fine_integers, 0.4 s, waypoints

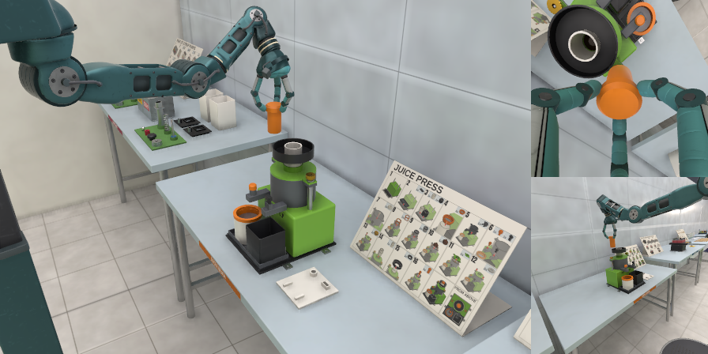R 662 7 426, 0 0 -100, -17 98 0, 47, tips 0 -32 152, 27 16 152, -28 16 152. Base. Camera -126 -999 860, 53 71 -46, 79 -61 -2
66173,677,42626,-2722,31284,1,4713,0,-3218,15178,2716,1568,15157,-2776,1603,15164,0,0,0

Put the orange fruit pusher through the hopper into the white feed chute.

66918,-7155,41155,-3660,31153,1,3225,0,-1171,14414,314,367,14058,-275,202,13964,4,0,7
